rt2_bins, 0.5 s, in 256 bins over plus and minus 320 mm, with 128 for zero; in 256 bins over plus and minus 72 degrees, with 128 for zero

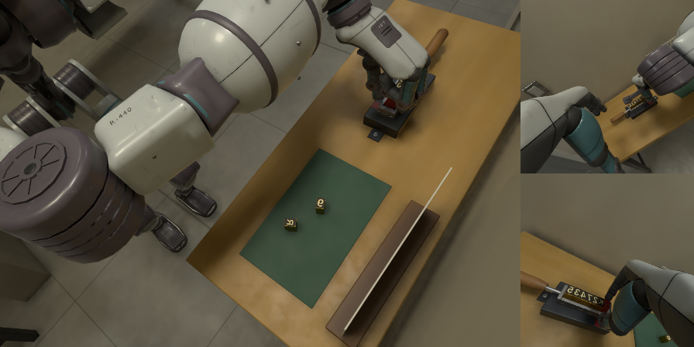R 706 358 66, 7 1 -100, 99 -13 6, 14, tips 21 34 153, 23 83 154, 9 54 91. L 538 527 253, 0 0 -100, -100 0 0, 119, tips 21 14 152, 30 -128 154, 6 -130 154. Camera 851 -45 582, -41 26 -87, 76 62 -18

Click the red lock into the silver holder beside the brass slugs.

0 128 128 132 128 128 128 225 128 128 128 128 128 128 128 128 128 128 128 128 128 128 128 0 128 128 128 128 128 128 128 128 128
